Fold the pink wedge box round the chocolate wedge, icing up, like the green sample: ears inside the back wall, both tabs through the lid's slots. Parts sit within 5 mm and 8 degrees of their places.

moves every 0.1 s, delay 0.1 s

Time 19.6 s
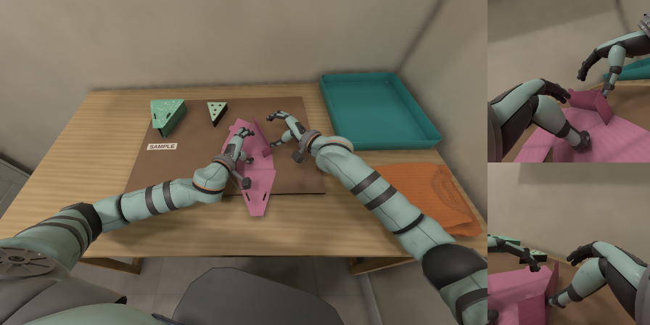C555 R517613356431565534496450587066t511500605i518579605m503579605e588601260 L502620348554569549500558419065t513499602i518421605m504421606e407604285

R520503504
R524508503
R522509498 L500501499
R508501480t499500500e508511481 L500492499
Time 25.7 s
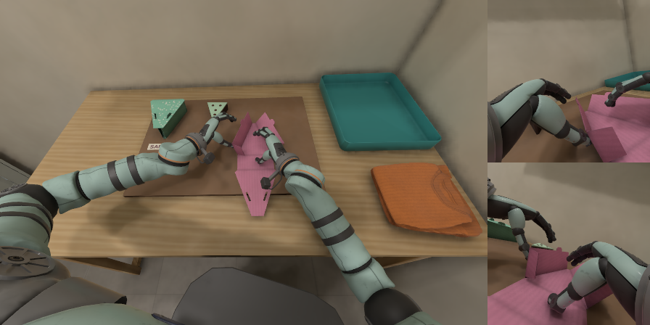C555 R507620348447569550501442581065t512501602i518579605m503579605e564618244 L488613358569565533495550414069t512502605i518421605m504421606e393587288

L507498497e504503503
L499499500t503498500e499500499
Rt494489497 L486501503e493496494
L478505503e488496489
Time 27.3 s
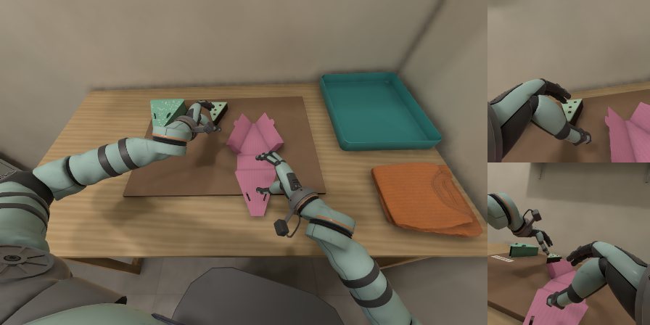C555 R507608314433561542507449586066t512500604i518579605m504579605e575623220 L474606367552573545534531411066t513500605i518421605m504421606e393582292

R501525464496497509500 L501495511493484500500
R501524474497497507500 L501496511492484500500e526510515
R501513487 L501496511492484501500e528508515
L501496511493484501500e529509514
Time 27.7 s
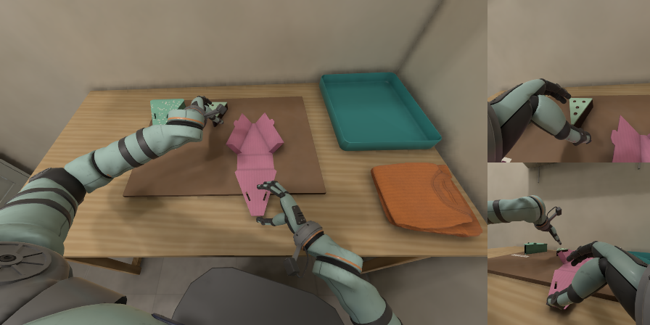C555 R507617299424554536510454588066t512500604i518579605m504579605e579622204 L474605373541578547555521419066t513500605i518421605m504421606e404588298

L500497511493484501500
L500497511493484500500
L500496510493484500500
L500497510493484501500
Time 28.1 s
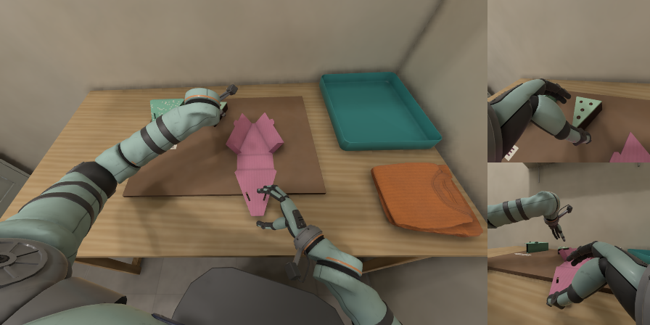C555 R507618298424554536509455589066t512500604i518579605m503579605e579622203 L473605378529584546573512432066t513500605i518421605m504421606e417592304

L500497511493484501500
L500497511493484500500e539503508
L500498511493484500500e542502506
L499499511493484501500e542499505
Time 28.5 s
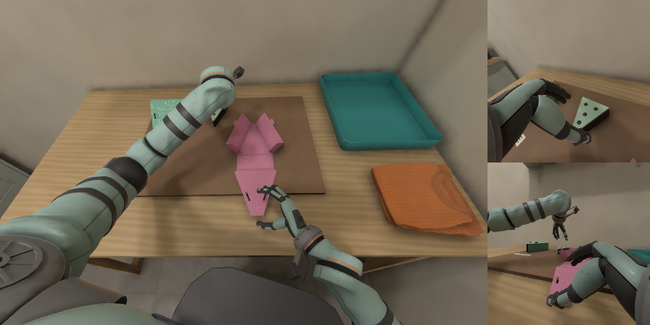C555 R506618298424554536509455589066t512500604i518579605m503579605e579622203 L473604382519588543585506448066t513500605i518421605m504421606e433594308

L499500511493485501500e540494506
L499502511493484500500e537488507
L498505511493484500500e534483508
L497511511493485501500e529481508
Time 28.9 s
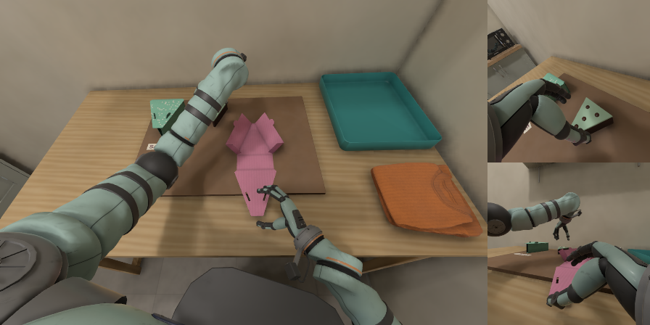C555 R506618298424554536509455589066t512500604i518579605m503579605e579622203 L472605388509594534596501473066t513500605i518421605m504421606e450591310

L497519510494486501500e524481508
L498519507496490500500e517484506
L498510503e508491502
Le502497501
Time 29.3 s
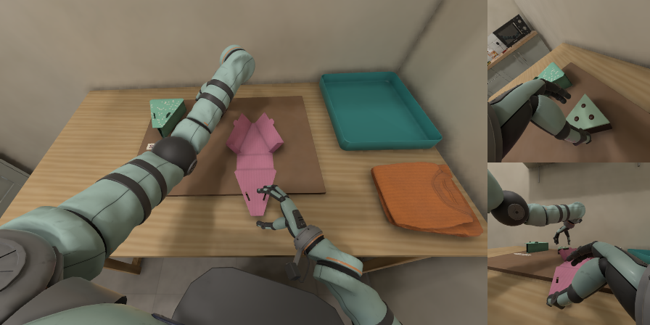C555 R506618298424554535509455589066t512500604i518579605m503579605e579622203 L471613392502597525600500492066t513500605i518421605m504421606e461583313

hold
hold
L500498499
hold
R500499500
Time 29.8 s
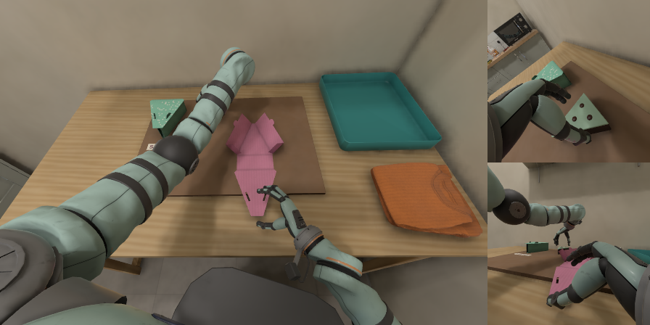C555 R506618298424554535509455589066t512500604i518579605m503579605e579622203 L471614393502597526600500492066t513500605i518421605m504421606e461583313

hold
hold
Rt500503500i500497500m500498500 L498502500500499500500t500503500i500497500m500497500
Rt500506500i500495500m500495500 L497506502
Ri500495500 L498511502i500497500
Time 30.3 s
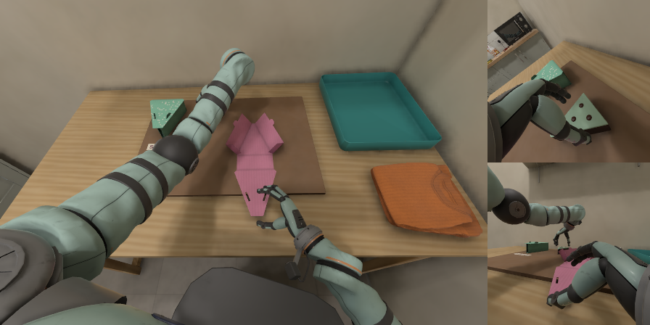C555 R506618298424554536509455589064t512501604i518577605m504578605e579622203 L471615393502597526600500493069t513502605i518420605m503420606e461583313

Rt500506500i500495500m500495500 L499515500t500501500
Rt500501500i500499500m500499500 L499514498
Rt501510500i500493500m500497500 L499510498
Rt500502500i500498500 L500505498
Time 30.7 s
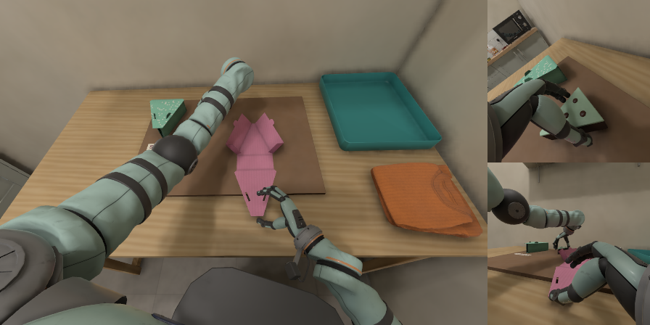C555 R506618298424554535509455589054t512506604i518572605m504573605e579622203 L470621393502597526600500493073t513503605i518418605m503418606e461583313

Rt501508500i500495500m500497500
Rt500497500i500502500
hold
Ri500502500
hold
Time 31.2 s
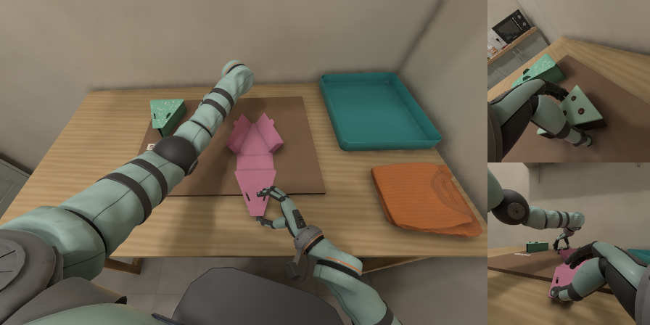C555 R506618298424554535509455589046t513511604i518569605m504571605e579622203 L471622393502597526600500493073t513503605i518418605m503418606e461584313

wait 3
Lt500495500i500505500m500504500
hold
Li500505500m500504500
Lt500496500i500505500m500505500
Lt500496500i500505500
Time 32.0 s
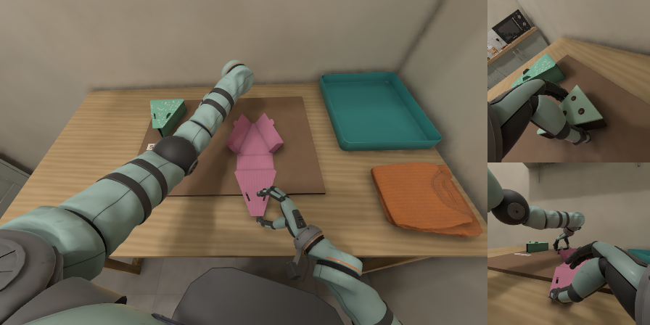C555 R506618298424554535509455589050t513508604i518570605m504570605e579622203 L471622393502597526600500493064t513499605i518423605m504422606e461584313

Lt500496500i500505500m500505500
Lt500496500i500505500m500505500
Lt500496500i500505500m500505500
Lt500496500i500501500m500505500
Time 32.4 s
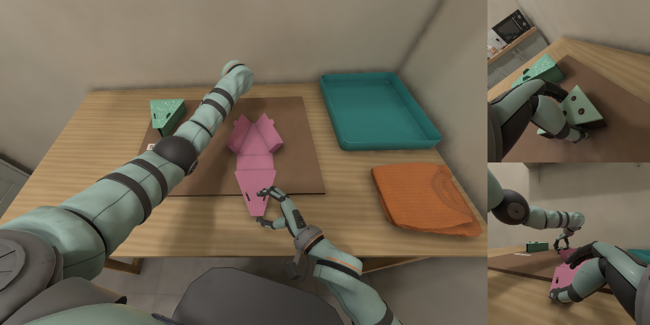C555 R506618298424554535509455589050t513508604i518570605m504570605e579622203 L471622393502597526600500493055t513495605i518428605m504427606e461584313

Lt500501500m500505500
Lm500506500
Lm500506500
Lm500501499
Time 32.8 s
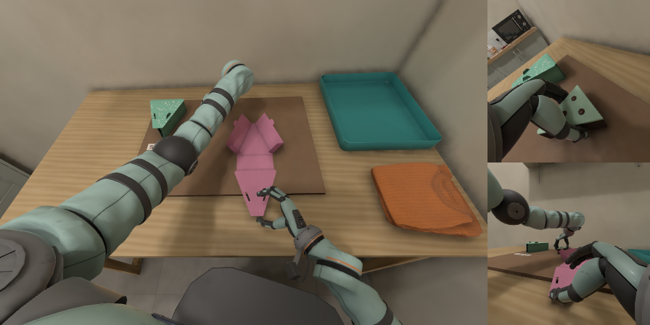C555 R506618298424554535509455589050t513508604i518570605m504570605e579622203 L471622393502597526600500493051t513494605i518429605m504433606e461584313

Lt500495500i500503500m500501499
Lt500490500i500506500m500501499
Lt501487499i500507499m500503499
Lt501489499
Lt501489499i500507499m500505499
Li500508500
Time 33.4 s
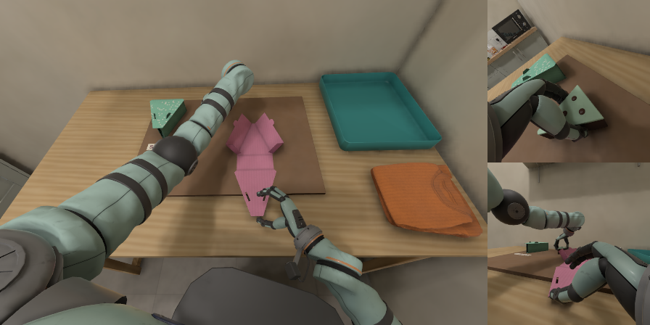C555 R506618298424554535509455589050t513508604i518570605m504570605e579622203 L471623393502597526600500493047t513493604i518431605m504435605e461584313

L499497498
hold
hold
L500492499
L500484499500501500500
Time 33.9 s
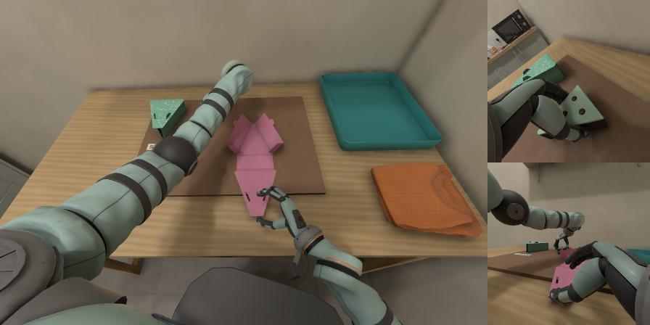C555 R506618298424554535509455589050t513508604i518570605m504570605e579622203 L470622393502597525600500493047t513493604i518431605m504435605e461584313

L501471497500503500500
L502462495500506500500
L504469494501511500500e492506498
L505482493500516500500
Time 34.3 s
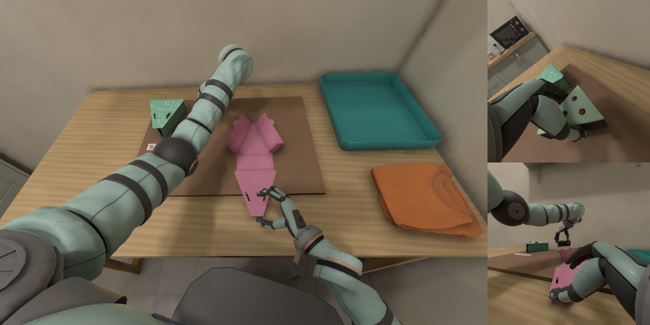C555 R506618298423554535509455589050t513508604i518570605m504570605e579622203 L471610392504597526599499486047t513493604i518431605m504436605e461584312

L505490492500518501500
L506494492500518500500
L506495492500518500500
L506496492500518500500
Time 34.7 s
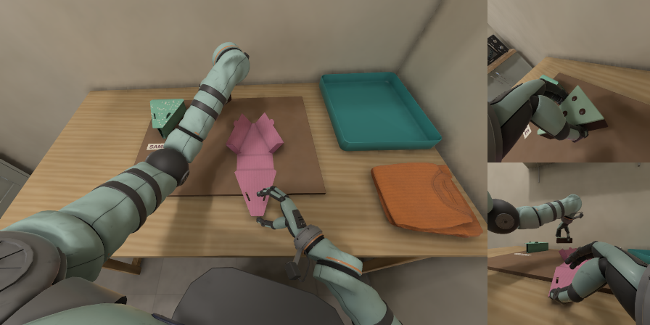C555 R507618298423554535509455589050t513508604i518570605m504570605e579622203 L474606389510597524592500460047t513493604i518431605m504436605e455590310

L506497491500518500500
L506497491500518500500e481505497
L506497492500518500500e481503498
L506498492500517499500e482503498
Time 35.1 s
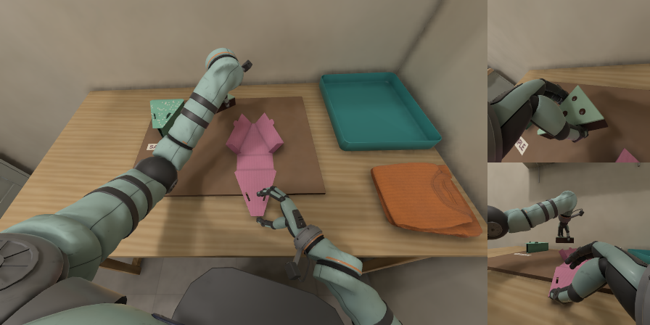C555 R507618298423554535509455589050t513508604i518570605m504570605e579622203 L477606386516597520577501436047t513493604i518431605m504436605e447594308

L506498492500517499500
L506498493500518500500
L506498493499518500500
L506498492499518500500
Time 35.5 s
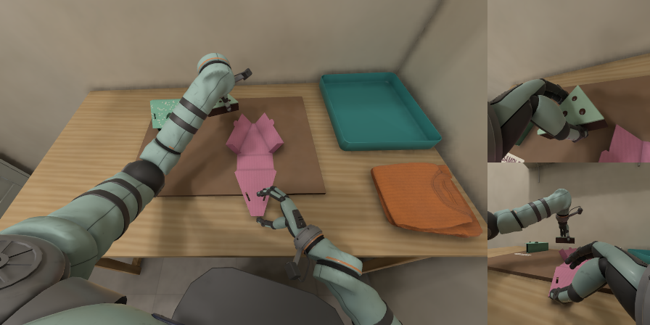C555 R507618298424554535509455589050t513508604i518570605m504570605e579622203 L480606383521597515557500418047t513493604i518431605m504436605e440596306

L506498492500518500500
L506498492500518499500
L506497493500518499500
L506498492500518500500e485496500
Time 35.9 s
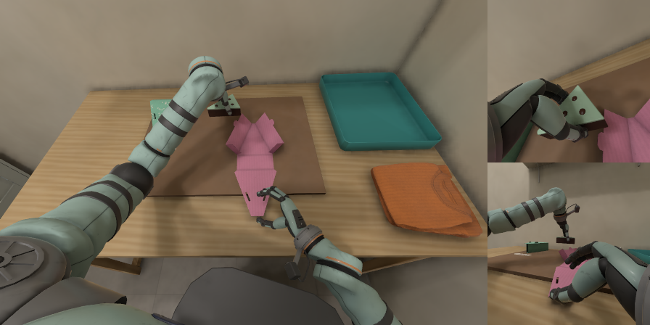C555 R507618298424554535509455589050t513508604i518570605m504570605e579622203 L483606380524597508532500405047t513493604i518431605m504436605e433596305

L506498492500518500500
L507498493500517499500
L507498493500517499500
L506498492500518500500
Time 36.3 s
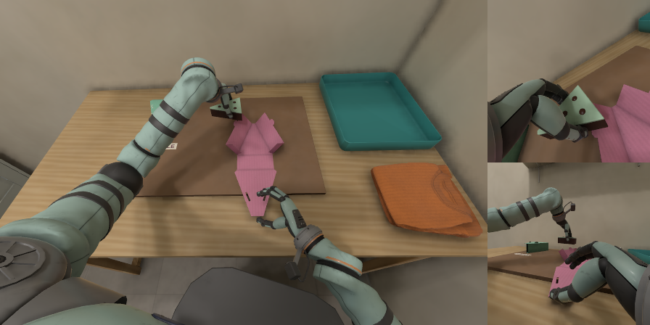C555 R507618298424554535509455589050t513508604i518570605m504570605e579622203 L486606376526597502506500400047t513493604i518431605m504436605e427595305

L507498492500518500500
L507498492500518500500
L506498493500518500500
L507498493500518500500
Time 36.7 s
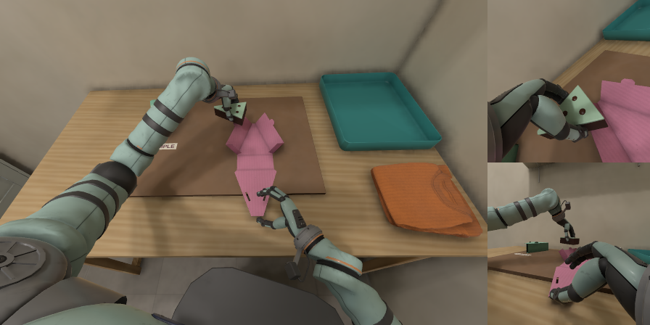C555 R507618298424554535509455589050t513508604i518570605m504570605e579622203 L489606373525597495478500402047t513493604i518431605m504436605e424594305

L507497492500518499500
L507497492500518499500
L507498492500517500500
L507498492500517500500
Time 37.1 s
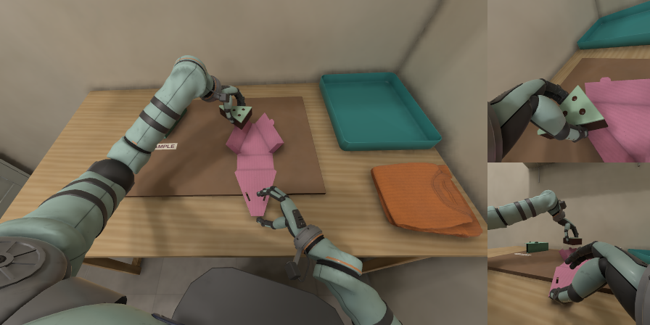C555 R507618298424554535509455589050t513508604i518570605m504570605e579622203 L492606370523597488452500412047t513493604i518431605m504436605e423593306

L507498493500518500500
L508498492500518500500
L508498492500518500500
L507497492500518500500
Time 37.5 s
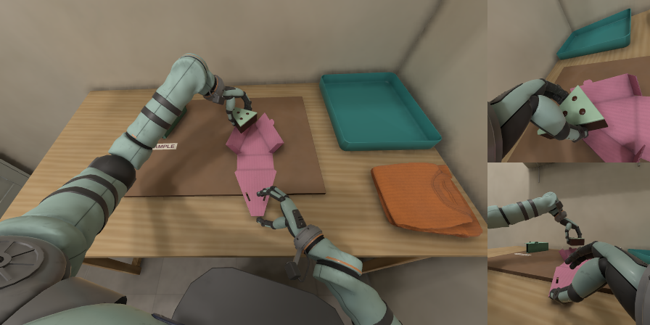C555 R507618298424554535509455589050t513508604i518570605m504570605e579622203 L495607367519597482430500428047t513493604i518431605m504436605e425591307

L507498492500518500500
L507498492500518500500
L507498492500518500500
L508498492500517500500
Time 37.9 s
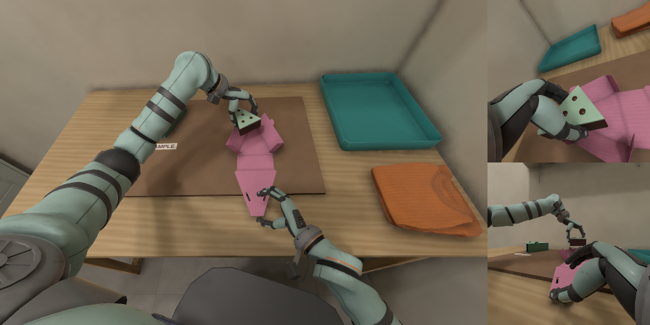C555 R507618298424554535509455589050t513508604i518570605m504570605e579622203 L498606364513597478413500450047t513493604i518431605m504436605e427589310

L508498492500517500500
L507499492500518500500
L507498492500518500500e517495506
L508499492500518500500t500488499m500503500
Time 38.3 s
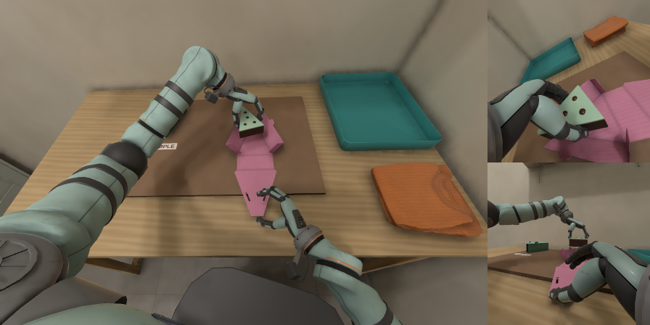C555 R507618298424554536509455589050t513508604i518570605m504570605e579622203 L501607360507597475403500476047t513493604i518431605m504436605e432586312

L508500492500517500500
L507502492500515501500
L504501495500509501500
L501499498500503500500
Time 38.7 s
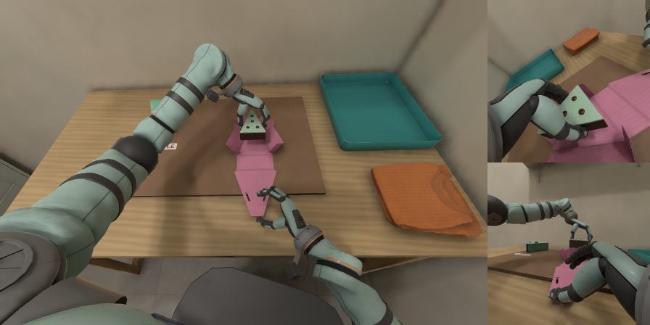C555 R507618298424554535509455589050t513508604i518570605m504570605e579622203 L504608357500597474400500499047t512492604i518431605m503435606e438584314

R500498499
hold
L500499499
L501510499500499500500
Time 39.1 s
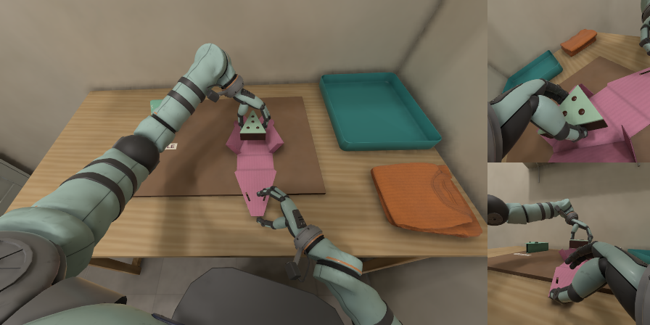C555 R507618298424554535509455589050t513508604i518570605m504570605e579622203 L504608357500597474400500501047t512492604i518431605m503435606e439584315

L503522499500498500500
L502524499500498500500
L500521499
L500514499
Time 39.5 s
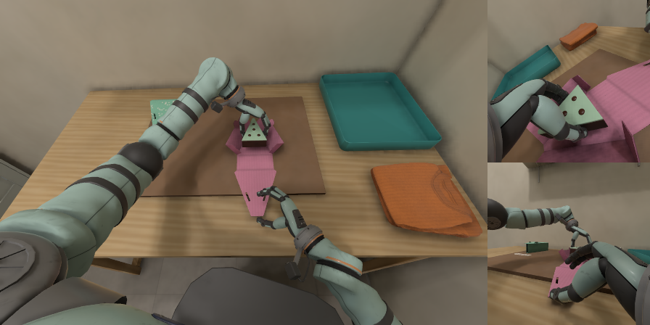C555 R507618298424554535509455589050t513508604i518570605m504570605e579622203 L505616357500596474400500499047t512492604i518431605m503435606e440587313

L500509499
L500504498
L500501498
L500499499t502489500i499508499m500505499
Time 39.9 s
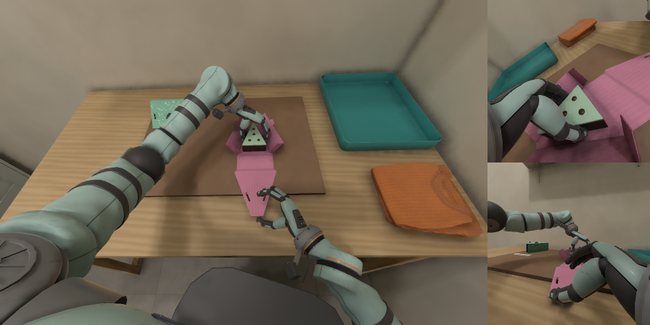C555 R507618298424554535509455589050t513508604i518570605m504570605e579622203 L505622357500597474400500498047t512492604i518431605m503435606e441589311

hold
hold
hold
Lt500494500i500503500m500502500
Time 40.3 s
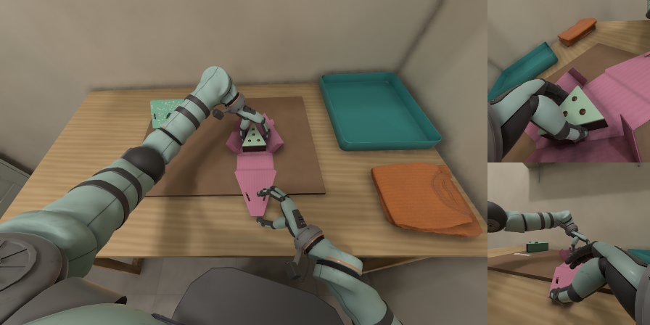C555 R507618298424554535509455589050t513508604i518570605m504570605e579622203 L505622357500597474400500498047t513493605i517432605m503436606e441590311

Lt499500500i501500500m500499500
Lt500501500i500499500
Lt500501500i500498500m500498500
Lt500502500i500498500m500498500
Lt500503500i500497500m500497500
L500499499t500504500i500496500m500491500
Lt500502500
Lt500499500
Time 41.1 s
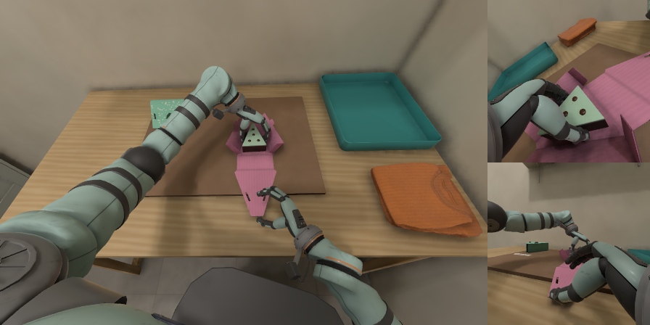C555 R507618298424554535509455589050t513508604i518570605m504570605e579622203 L505622358500597474400500498056t513497605i517427605m503431606e441590311

hold
hold
hold
L500487499
L499473499
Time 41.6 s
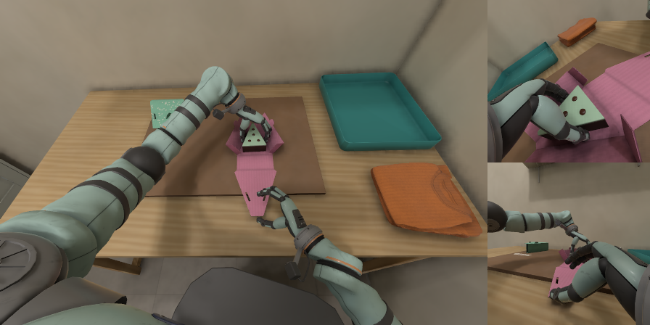C555 R507618298424554535509455589050t513508604i518570605m504570605e579622203 L505622358500597474400500498059t513497605i517425605m503425606e441590311

L495461497501501498500
L490456496503502496500
L480466494506503492500
L470482491508505487500
